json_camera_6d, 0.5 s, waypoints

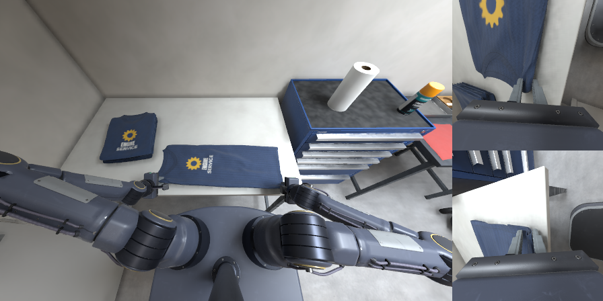R 291 182 764, 2 6 100, -4 100 -6, 20. L -337 158 780, 3 1 100, -4 100 -1, 20. Base. Head 0 57. Camera 1588, 0 -54 -84
{"right": {"position": [0.291, 0.182, 0.764], "rotation": [0.999, 0.040, -0.022, -0.041, 0.997, -0.061], "gripper": 0.020}, "left": {"position": [-0.337, 0.158, 0.780], "rotation": [0.999, 0.040, -0.027, -0.040, 0.999, -0.009], "gripper": 0.020}, "base": [0.000, 0.000, 0.000], "head": [0.000, 0.999]}

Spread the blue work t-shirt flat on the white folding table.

{"right": {"position": [0.302, 0.178, 0.743], "rotation": [0.999, 0.038, -0.025, -0.043, 0.975, -0.216], "gripper": 0.020}, "left": {"position": [-0.347, 0.155, 0.757], "rotation": [0.999, 0.040, -0.028, -0.044, 0.985, -0.165], "gripper": 0.023}, "base": [0.000, 0.000, 0.000], "head": [0.000, 0.999]}
